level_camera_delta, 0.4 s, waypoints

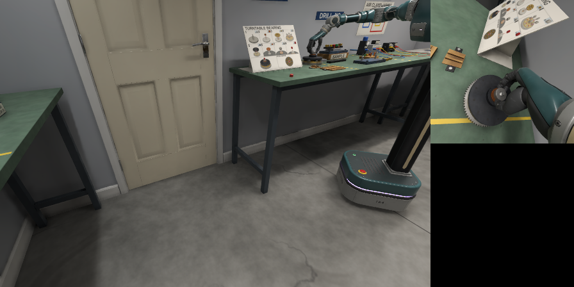R 742 163 1656, 1 100 0, -100 1 -10, 25, tips 15 28 124, 24 67 126, 7 67 125, -9 40 64, -21 39 57. Base. Camera 1100, -1 50 87, 100 2 0

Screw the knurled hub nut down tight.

R499500500500577501485t502514496i498490497m499491497r500500495l500501497 B500500500
